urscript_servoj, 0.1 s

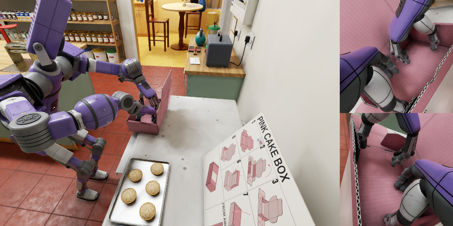R joints 133 40 -101 99 87 -47 14, 580 -57 17, 1 0 -100, 67 74 1, 59, tips 15 10 124, 21 84 125, 4 84 125, -12 87 122. L joints 98 30 -51 107 55 -87 29, 563 42 42, -1 -2 -100, -86 52 0, 61, tips 15 -10 125, 21 -86 125, 4 -86 125, -12 -86 122. Torso joints 295. Base. Camera 777 -663 593, -10 77 -63, 99 13 0
servoj([2.3186, 0.7002, -1.7669, 1.7253, 1.5104, -0.8117, 0.2444]) # right
rq_move(98) # right
set_thumb([0.015, 0.010, 0.124]) # right
set_index([0.021, 0.084, 0.125]) # right
set_middle([0.004, 0.084, 0.125]) # right
set_ring([-0.012, 0.087, 0.122]) # right
servoj([1.7169, 0.5273, -0.8857, 1.8638, 0.9526, -1.5127, 0.5092]) # left
rq_move(92) # left
set_thumb([0.015, -0.010, 0.125]) # left
set_index([0.021, -0.086, 0.125]) # left
set_middle([0.004, -0.086, 0.125]) # left
set_ring([-0.012, -0.086, 0.122]) # left
set_torso([0.295])
set_base([0.000, 0.000, 0.0000])

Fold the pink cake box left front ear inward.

servoj([2.3001, 0.6980, -1.7816, 1.7233, 1.4946, -0.8018, 0.2473]) # right
rq_move(91) # right
set_thumb([0.015, 0.009, 0.124]) # right
set_index([0.021, 0.085, 0.126]) # right
set_middle([0.004, 0.085, 0.125]) # right
servoj([1.6267, 0.6164, -0.8071, 1.9489, 0.9062, -1.3328, 0.4844]) # left
rq_move(88) # left
set_thumb([0.017, -0.008, 0.125]) # left
set_middle([0.004, -0.086, 0.126]) # left
